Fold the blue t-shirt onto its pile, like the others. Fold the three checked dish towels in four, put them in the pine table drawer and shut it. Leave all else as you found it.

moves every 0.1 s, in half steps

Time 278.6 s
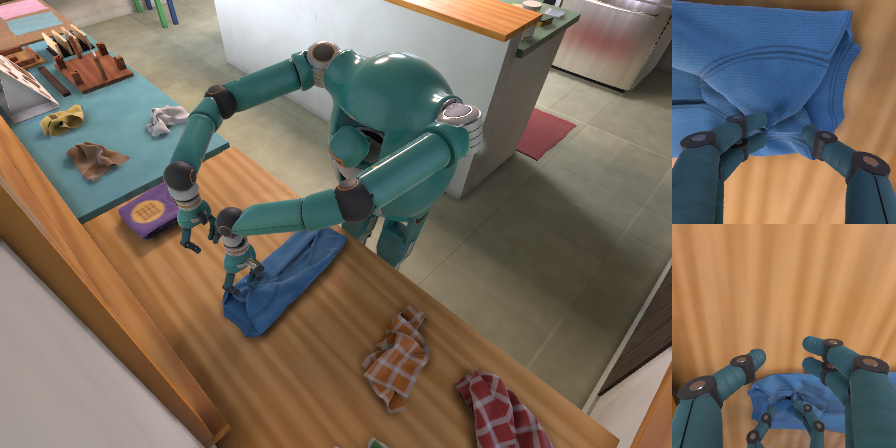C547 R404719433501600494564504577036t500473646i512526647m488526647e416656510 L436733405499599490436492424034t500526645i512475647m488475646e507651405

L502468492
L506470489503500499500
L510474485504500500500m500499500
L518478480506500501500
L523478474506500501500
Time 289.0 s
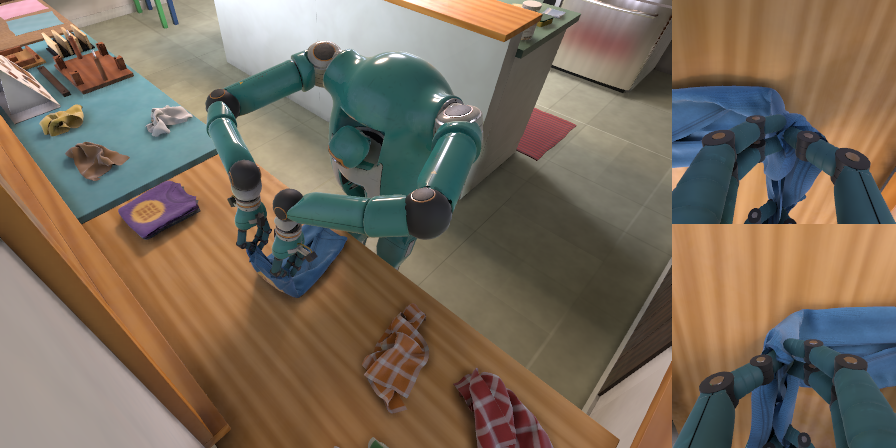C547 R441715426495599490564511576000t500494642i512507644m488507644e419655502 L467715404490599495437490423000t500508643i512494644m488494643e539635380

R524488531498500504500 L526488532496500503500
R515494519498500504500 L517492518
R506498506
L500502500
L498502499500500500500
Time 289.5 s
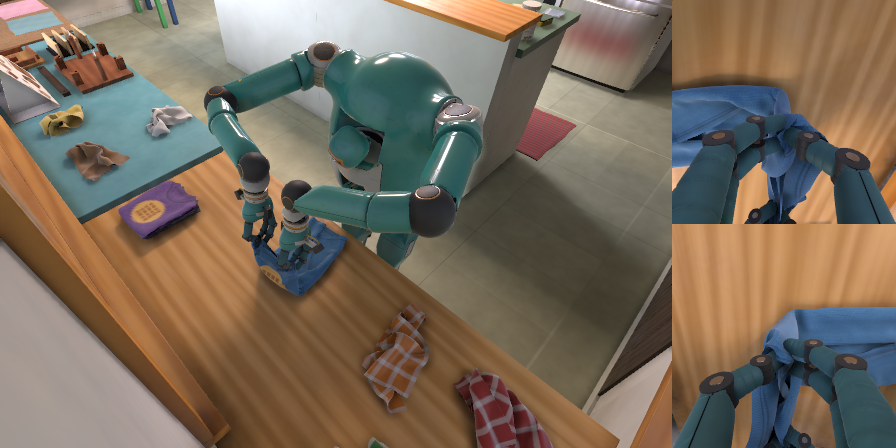C547 R444713430492599488564514576000t500494642i512507644m488507644e418654505 L470713408488599493437487423000t500508643i512494644m488494643e540634380

hold
hold
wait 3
B498500500
B488498500
B472496500
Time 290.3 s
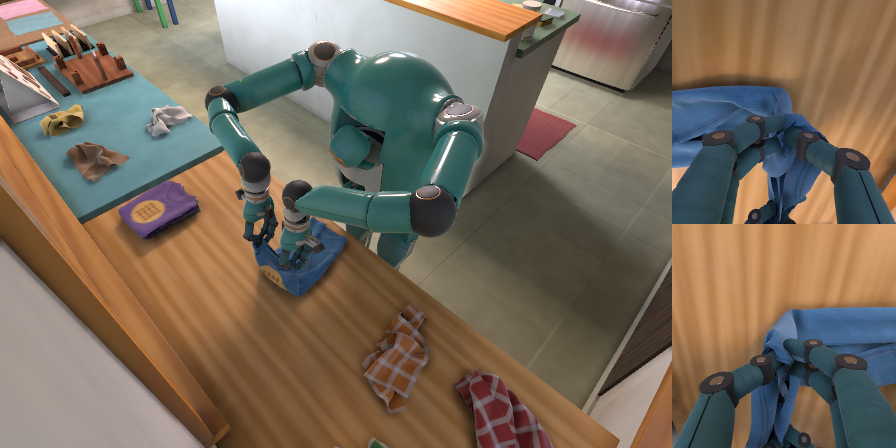C547 R445713432493599489564513576000t500494642i512507644m488507644e419654506 L471714410489599494437488423000t500508643i512494644m488494643e541634381

L505496507499500502500 B459495500
B453494500
B457495500
B469496500
B486498500
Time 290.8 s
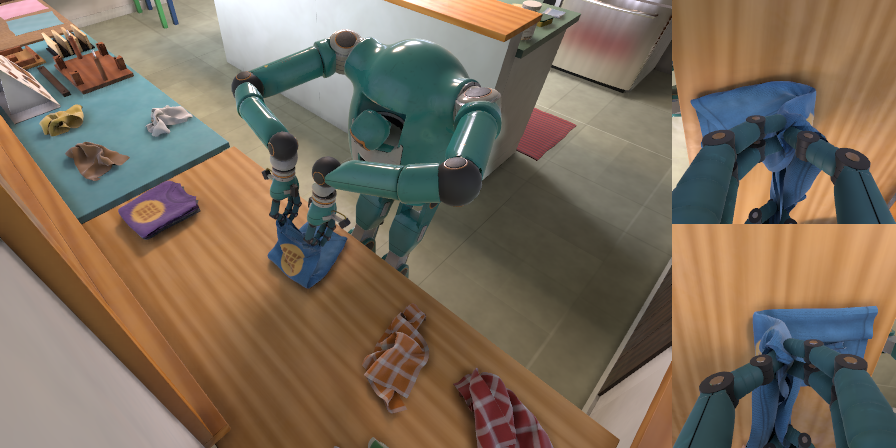C547 R460712450492599488564514576000t500494642i512507644m488507644e433654523 L486712428487599493437486424000t500508643i512494644m488494643e556634398

hold
R494504494
hold
hold
hold
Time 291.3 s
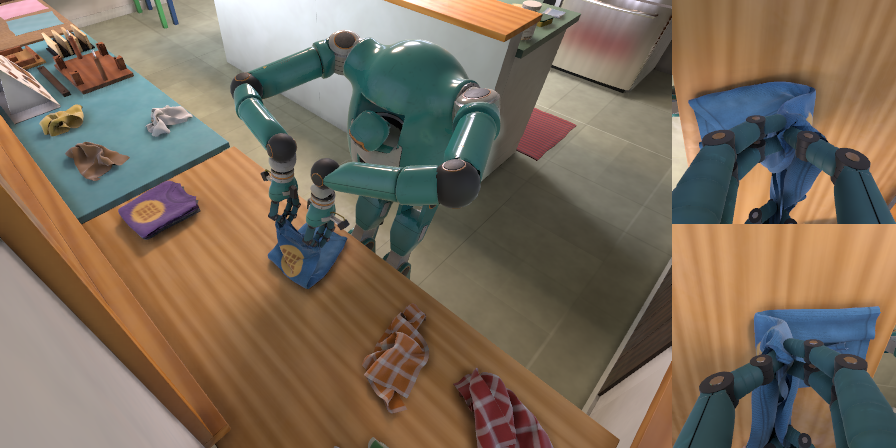C547 R459713449492599488564514576000t500494642i512507644m488507644e433654523 L485713427488599493437487424000t500508643i512494644m488494643e556634398

hold
hold
hold
hold
hold
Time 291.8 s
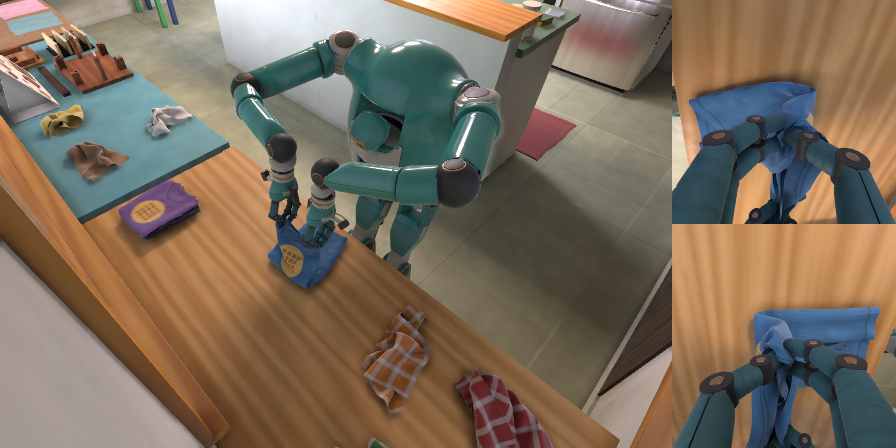C547 R459713449492599489564514576000t500494642i512507644m488507644e433654523 L485713427488599493437487424000t500508643i512494644m488494643e556634398

hold
hold
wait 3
R507506513496500503500 L508506514498500504500
R516510525494500506500 L516512525494500506500
R518514530493500508500 L521514529492500507500
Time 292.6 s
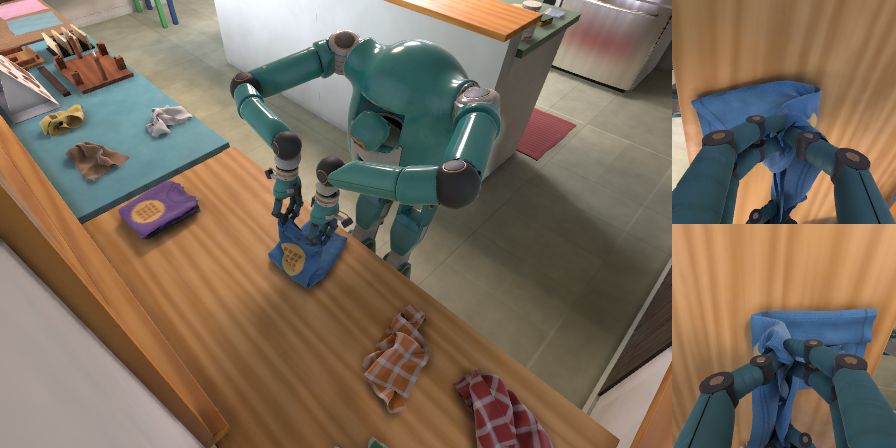C547 R461714452490598486563518576000t500494642i512507644m488507644e432654525 L487715430485598490437483424000t500508643i512494644m488494643e556634398

R519516528492500507500 L519514528493500508500
R518518526492500507500 L517516527493500508500
R518518526493500508500 L518518526493500508500
R518520526493500508500 L518520526493500508500
R519522524493500508500 L519522524493500508500
